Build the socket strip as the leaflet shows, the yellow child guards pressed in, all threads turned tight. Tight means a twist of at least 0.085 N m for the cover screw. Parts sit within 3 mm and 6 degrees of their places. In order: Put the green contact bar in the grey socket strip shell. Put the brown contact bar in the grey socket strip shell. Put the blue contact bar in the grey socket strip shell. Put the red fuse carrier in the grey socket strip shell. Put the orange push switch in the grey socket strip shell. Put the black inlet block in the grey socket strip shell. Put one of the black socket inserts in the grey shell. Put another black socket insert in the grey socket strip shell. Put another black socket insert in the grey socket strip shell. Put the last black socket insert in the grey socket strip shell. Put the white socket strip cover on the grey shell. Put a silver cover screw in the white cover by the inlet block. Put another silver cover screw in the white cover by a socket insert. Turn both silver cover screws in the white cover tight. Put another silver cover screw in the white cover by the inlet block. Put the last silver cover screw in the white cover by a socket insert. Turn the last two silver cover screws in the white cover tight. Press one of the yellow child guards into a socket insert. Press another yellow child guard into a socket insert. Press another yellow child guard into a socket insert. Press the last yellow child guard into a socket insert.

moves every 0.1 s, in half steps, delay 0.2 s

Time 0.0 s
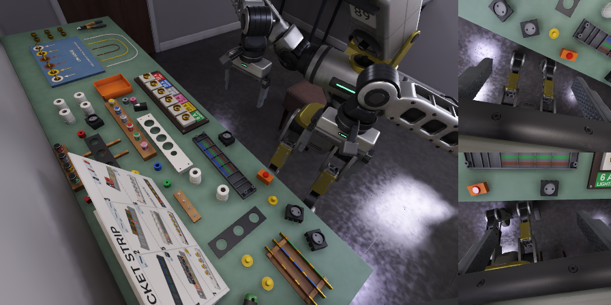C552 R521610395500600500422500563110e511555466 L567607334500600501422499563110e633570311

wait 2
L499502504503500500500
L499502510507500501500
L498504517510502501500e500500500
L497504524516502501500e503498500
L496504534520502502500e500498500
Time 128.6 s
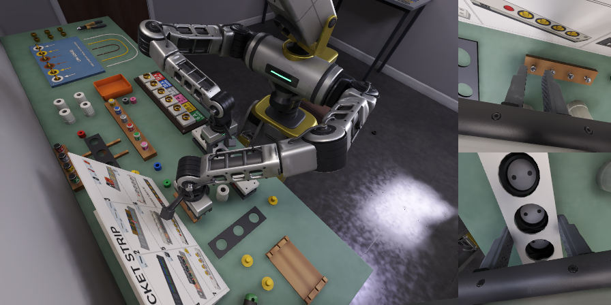C552 R504662380501600500420500440059e451587425 L488663322500600500437500578022e557586327

R496504496507502487500
R496504499507502490500
R499504499505500494500
R500506500
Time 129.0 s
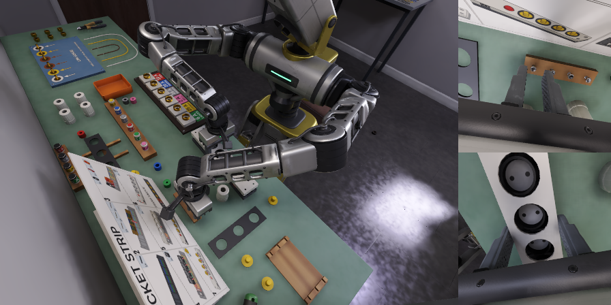C552 R504663379508600504420509441059e450589426 L488663322500600500437500578022e557586327

R501506501
hold
R503500503
R506500503
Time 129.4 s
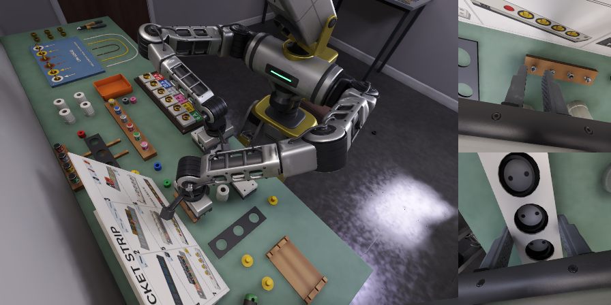C552 R504664379509599506420510440059e450590426 L488663322500600500437500578022e557586327

R506500503
R503500503496500504500
R501502501493500507500
R501502501492502509500
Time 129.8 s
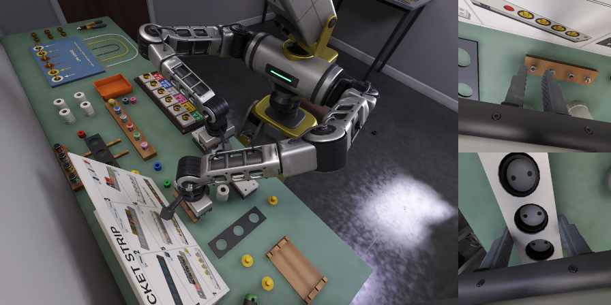C552 R504664380507600504421508440059e450590426 L488663322500600500437500578022e557586327

R501502501492502509500
R501502501495502506500
R501502501
hold
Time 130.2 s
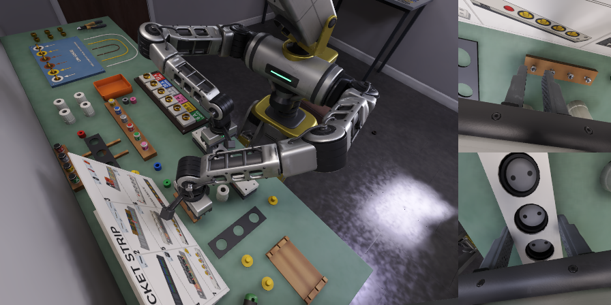C552 R504664380501600499420500440059e451588425 L488663322500600500437500578022e557586327

hold
R500498500500500503500
R500498500499500507500
R500498500497500509500
R497500500
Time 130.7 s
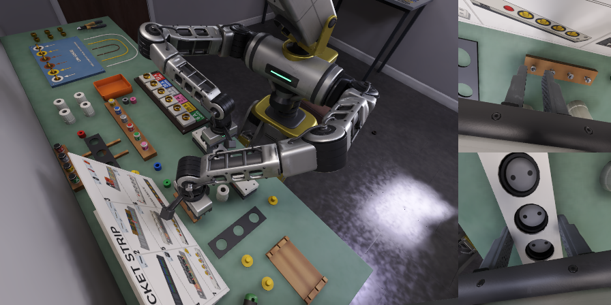C552 R504664380499600499420498440059e452588424 L488663322500600500437500578022e557586327

R497500500500500503500
R497500497
hold
hold
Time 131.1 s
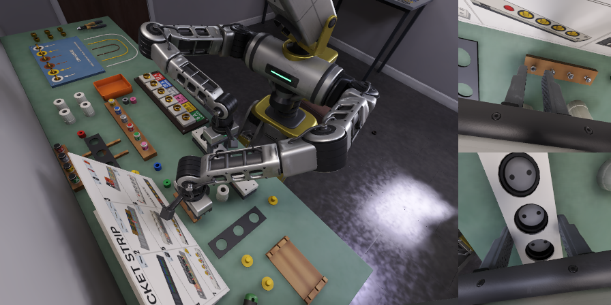C552 R504664380495600498420495440059e452587423 L488663322500600500437500578022e557586327

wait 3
R500502500503502500500
hold
R499504499
R499504499
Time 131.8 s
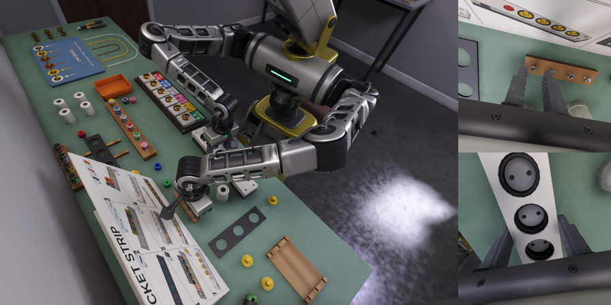C552 R504665380495600499420496440059e452588422 L488663322500600500437500578022e557586327

R500504500
R500504500
R500504500501500499500
hold
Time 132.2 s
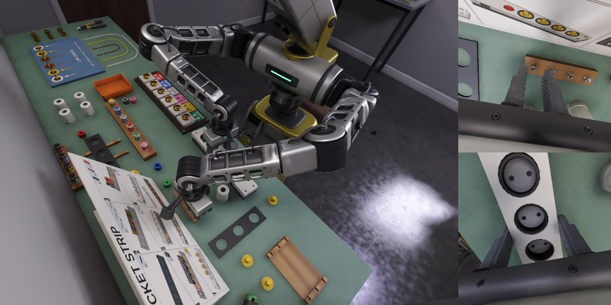C552 R504665380495600499420496440059e452588422 L488663322500600500437500578022e557586327

R500506500
R500506500501502499500
R500510500503502497500
R499512501504502496500e500502500
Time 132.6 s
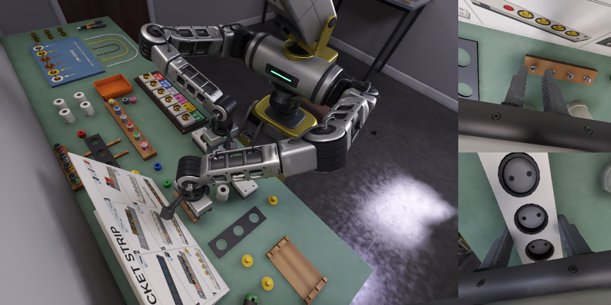C552 R504666380497600499420497440059e452589423 L488663322500600500437500578022e557586327

hold
hold
hold
R500514500501500499500
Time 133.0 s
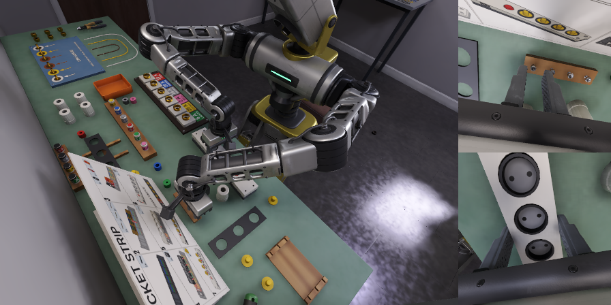C552 R504666380499600499420499440059e452588424 L488663322500600500437500578022e557586327

R500518500500500497500
R500524500
R500530500498500496500
R500534500
R500538500
R500540500
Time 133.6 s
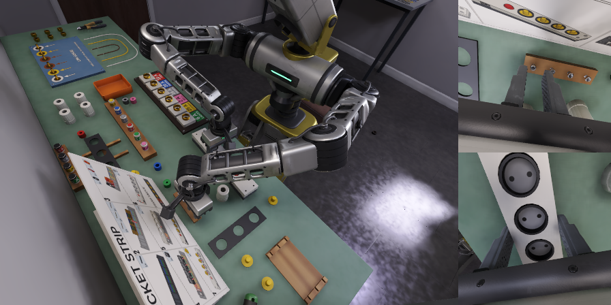C552 R504666380500600498420499440059e451589424 L488663323500600500437500578022e556586327

R500540500500500497500
hold
hold
R500528503
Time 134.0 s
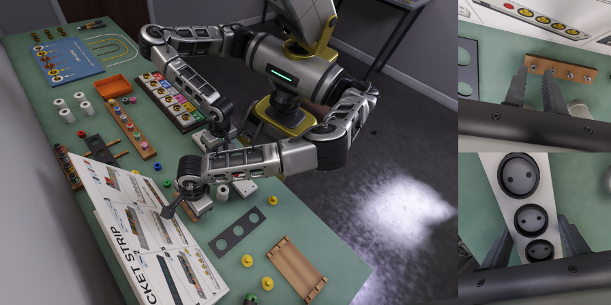C552 R504668380501600498420499440059e451590425 L488662323500600500437500578022e556586327

R500518503503500500500
R501510501
R501506501
R500504500
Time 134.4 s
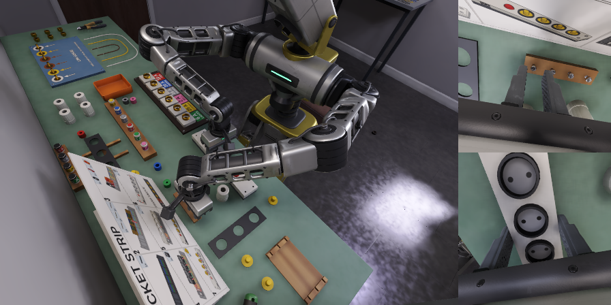C552 R504668380501600498420499440059e451590425 L488663322500600500437500578022e557586327

hold
hold
L501514499
L501526499
L501530499
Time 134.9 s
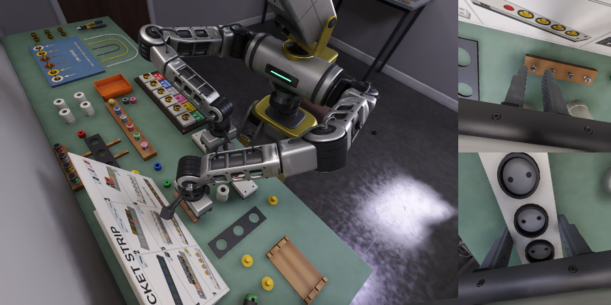C552 R504668380501600498420500440059e451590425 L488663322500600500437500578022e557587327

L500526500
hold
L500506500
hold
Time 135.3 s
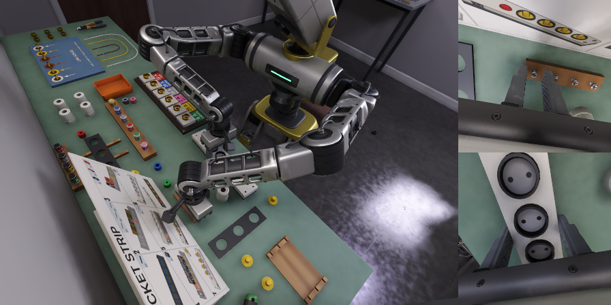C552 R504668379501600498420500440059e451590425 L488668322500600500437500578022e556590327

R501504501503500500511 L500502500500500500478
hold
hold
R500502500501500501500
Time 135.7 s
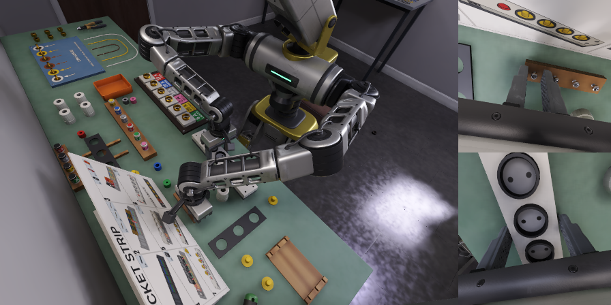C552 R504668380501600499420500440070e451590424 L488669322500600500437500578008e556590327

hold
hold
hold
R499480501 L501480499
R499458499500498500500 L503458500
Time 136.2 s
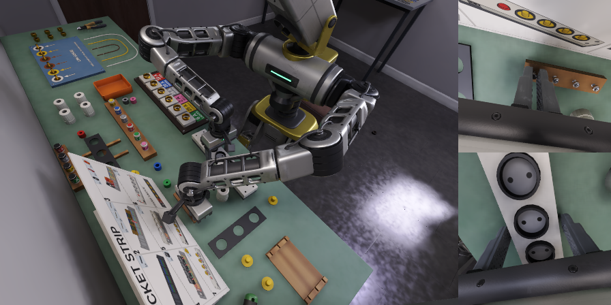C552 R504668380501600499420500440070e451590424 L488669322500600500437500578008e556590327

R491438489500488500500 L506430503500498500500e511456500
R479430472500474500460 L514418508500490500500e521444498
R461446450500454500460 L545430522500472500500e545436487
R448470433501434501473 L575456540501454499500e567436481
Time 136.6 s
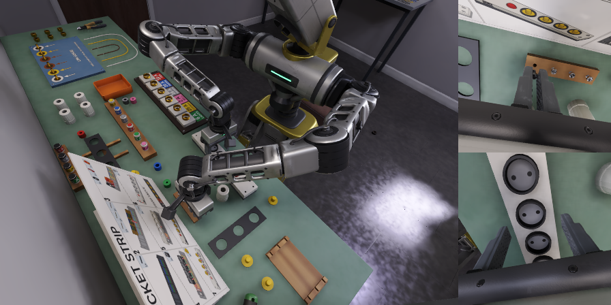C552 R503658378501600499424500435065e451584426 L489658322500600500436500577008e559581326

R443486423501426501500 L597478549501440499500e577438482
R442494421499424501500 L604492556501434499500e580444487
R441500423499422501500 L607498558501432501500e578448493
R441504423499422501500 L607504556503434500500
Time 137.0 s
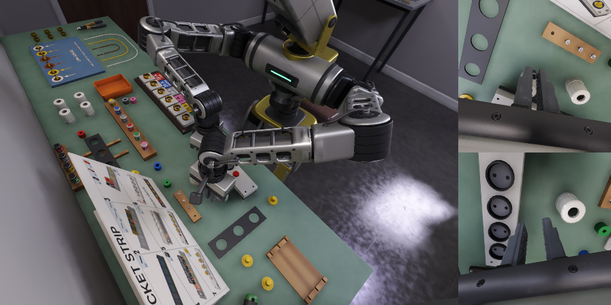C552 R492652363501600500462501407022e453585422 L505649331500600500413500550008e575568323

R444510426499426501500 L595510550501440499500e563480491
R448518430499432501500 L581518542501448499500e551498490
R457530444499446501500 L559526533501462499500e534512487
R469540460499460501500 L542534523501474499500e518524484
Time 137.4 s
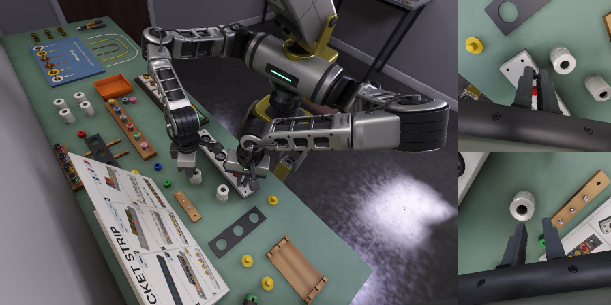C552 R480653347501600500517500401022e457590414 L527650343499600500400499506008e589562321

R482544478499478501500 L523538513500486500500e502526486
R494540492499492501500 L509536505500494500500e497528486
R500522497 L501522501
hold
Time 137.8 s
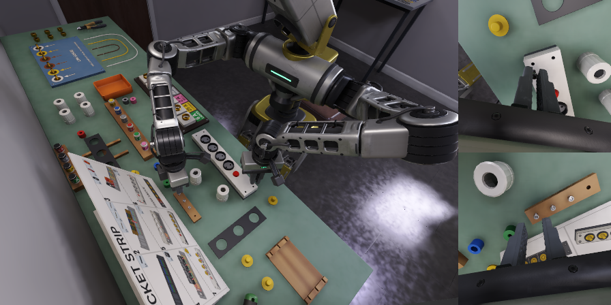C552 R474661340501600500540500408022e460595410 L534657347499600500401499489008e591567318

R500500500
hold
hold
L501504499
L500510497
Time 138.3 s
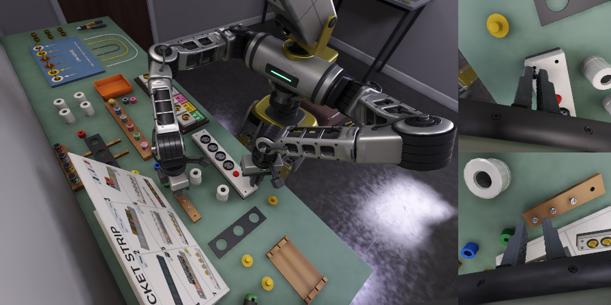C552 R474663340500600500540500409022e460596410 L534659347500600500401500489008e590568318

L500512497
L501512499
L500512500
L500512500
